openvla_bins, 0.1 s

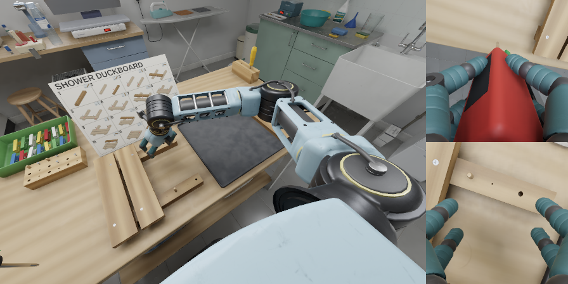R -205 8 585, -32 38 87, 60 -63 49, 77, tips 18 -47 131, 19 47 131, -19 47 131, -19 -47 131. L -384 183 227, 0 62 78, 70 -56 44, 15, tips 22 15 128, 19 -16 130, -19 -15 129, -19 18 130. Base. Head -34 52. Camera 554, 0 -62 -78

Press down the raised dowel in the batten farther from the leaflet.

140 139 119 127 121 120 177 128 128 128 128 128 128 128 128 128 128 128 128 128 128 128 128 128 128 1 128 128 128 128 127 128 128 128 128 128 128 128 128 128 128 128 128
